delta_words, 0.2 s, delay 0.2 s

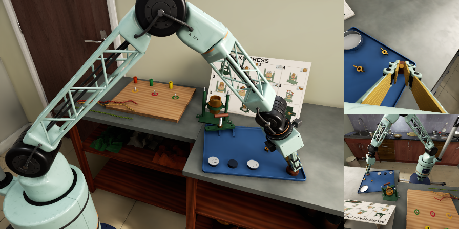R 470 754 712, 48 86 14, 28 0 -96, 16. Base. Camera 806, -2 57 82, 100 3 0

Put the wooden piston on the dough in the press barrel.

R left 15 up 8 near 2 tipaway 0 close 6 B500500500
